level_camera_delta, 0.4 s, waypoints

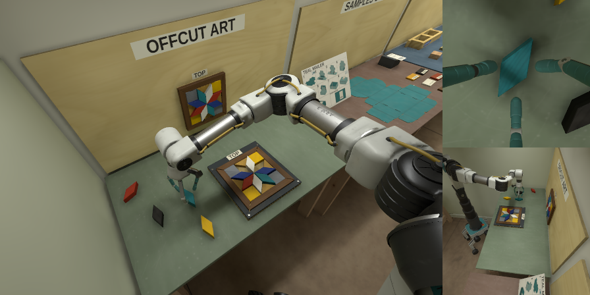R -175 731 440, 0 100 0, -81 0 -59, 53, tips 0 -33 199, 29 17 199, -29 16 200. Base. Camera 788, -4 73 68, 100 5 0

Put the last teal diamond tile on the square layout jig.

R500527500500500500490t500505500i496498500m505497500 B500500500
